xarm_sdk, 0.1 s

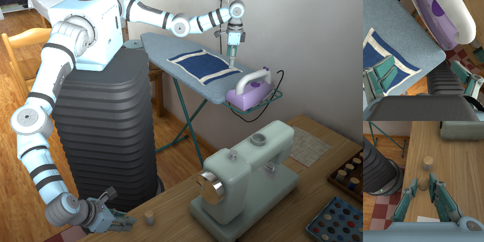R 265 -529 73, 41 47 -78, 75 -66 0, 26. L 551 212 262, 0 0 -100, 0 -100 0, 120. Camera 509 -993 819, -12 79 -60, 99 15 0
right.set_servo_cartesian([264.9, -529.4, 72.5, -180.0, -38.5, 48.9])
right.set_gripper_position(186)
left.set_servo_cartesian([551.5, 211.9, 262.1, 179.9, 0.0, 0.0])
left.set_gripper_position(850)

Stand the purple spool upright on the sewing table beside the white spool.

right.set_servo_cartesian([264.9, -529.9, 66.0, -180.2, -37.9, 48.3])
right.set_gripper_position(144)
left.set_servo_cartesian([551.8, 212.2, 261.7, 180.0, 0.0, 0.0])
